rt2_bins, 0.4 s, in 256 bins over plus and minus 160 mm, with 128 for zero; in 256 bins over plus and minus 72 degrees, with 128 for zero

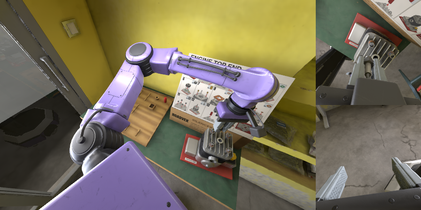R -100 -287 486, -82 0 -57, 0 100 0, 94. L 432 59 1089, -1 1 -100, 71 -71 -1, 19. Base. Head 48 50. Camera 103 56 1489, 43 47 -77, 74 -68 0

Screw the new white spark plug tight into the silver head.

0 128 128 128 128 128 128 0 130 118 113 128 128 129 255 128 128 128 128 128
